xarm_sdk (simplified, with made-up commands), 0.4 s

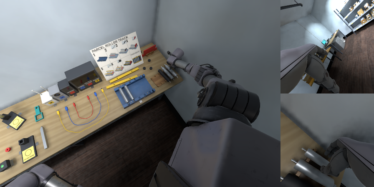R 230 -733 70, 12 27 -95, -38 -88 -30, 37, tips 15 21 124, 23 72 125, 5 73 125, -11 40 66, -27 37 59. L 436 495 297, -26 37 -89, 11 -91 -41, 96, tips 15 12 123, 26 -105 124, 5 -106 125, -16 -106 122, -40 -102 103. Base. Head -60 68. Camera 188 -49 924, 19 -32 -93, -87 -50 0
right.set_servo_cartesian([229.5, -733.1, 70.1, -162.7, 0.1, -23.4])
right.set_gripper_position(327)
right.move_thumb(15.1, 21.0, 124.3)
right.move_index(22.8, 72.5, 125.0)
right.move_middle(5.0, 73.4, 124.8)
right.move_ring(-11.3, 40.2, 65.6)
right.move_little(-27.0, 37.5, 59.4)
left.set_servo_cartesian([435.8, 495.3, 296.6, -155.3, 11.3, 11.8])
left.set_gripper_position(850)
left.move_thumb(15.0, 12.0, 123.1)
left.move_index(25.9, -105.4, 124.4)
left.move_middle(5.0, -106.2, 125.3)
left.move_ring(-16.1, -106.4, 121.7)
left.move_little(-39.7, -102.0, 103.2)
base.move(0.0, 0.0, 0.0)
head.move(-60.0, 68.0)

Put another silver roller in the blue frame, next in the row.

right.set_servo_cartesian([228.6, -730.6, 46.7, -162.8, 0.1, -23.4])
right.move_thumb(15.0, 21.1, 124.3)
right.move_index(22.9, 72.4, 125.1)
right.move_ring(-11.6, 40.3, 65.2)
right.move_little(-27.5, 38.3, 58.9)
left.set_servo_cartesian([435.7, 495.3, 296.6, -155.3, 11.3, 11.8])
left.move_thumb(15.0, 11.9, 123.1)
